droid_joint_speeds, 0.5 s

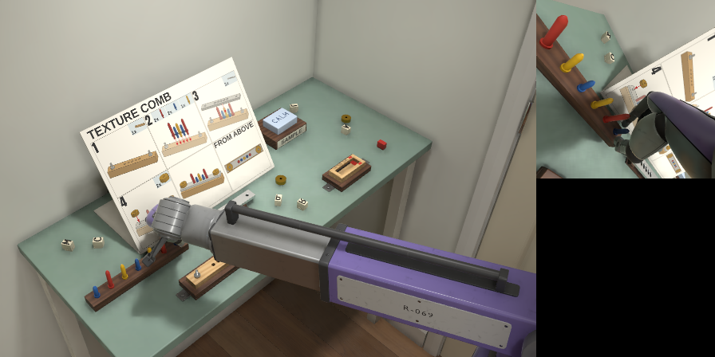R joints -11 84 183 -36 -58 25, 796 48 43, -7 -38 -92, 99 -17 0, 5, tips 15 31 122, 16 66 122, 6 36 87, -9 31 78, -19 32 71. Torso joints 664. Base. Camera 115 638 1030, 43 -59 -68, -81 -59 0

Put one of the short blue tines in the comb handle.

[0.00, 0.00, 0.000, 0.00, 0.00, 0.00, 1.00, -0.002, 0.012, 0.000, 0.000, -0.002, 0.000, 0.000, 0.000, 0.000, 0.000, 0.000, 0.000, 0.000, 0.000, 0.000, 0.000, 0.000, 0.000, 0.000]
